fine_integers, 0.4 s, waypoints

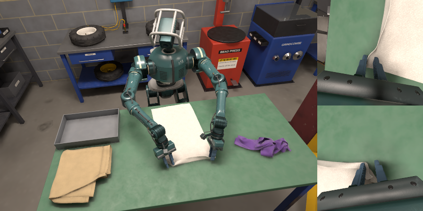R 706 -159 844, 43 19 -88, 29 -95 -6, 25. L 716 79 846, 38 -24 -89, -91 7 -41, 18. Base. Camera 1256 -285 1823, -72 11 -69, 19 98 -5
70563,-15947,84398,-29020,-4126,-7015,2486,71553,7865,84626,-19451,21942,-6698,1798,0,0,0

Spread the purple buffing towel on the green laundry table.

73853,-16139,84493,-28593,-4417,-9962,2486,74162,7800,84867,-18336,21075,-7913,1797,0,-1,0
